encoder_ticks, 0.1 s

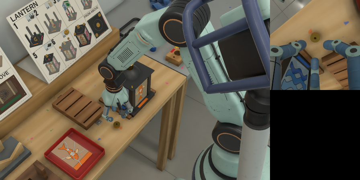R joints 10 17 120 3 34 -20, 384 -71 77, 0 0 -100, 99 13 0, 38, tips 0 -27 147, 23 13 146, -23 13 146. Torso joints 235. Base. Camera 59 656 1099, 22 -63 -74, -94 -33 0
2161,2246,3411,2080,2431,1823,38,0,-27,147,23,13,146,-23,13,146,235,0,0,2048

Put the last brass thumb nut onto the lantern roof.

2158,2287,3418,2081,2383,1744,38,0,-28,147,23,13,146,-23,13,146,235,0,0,2048
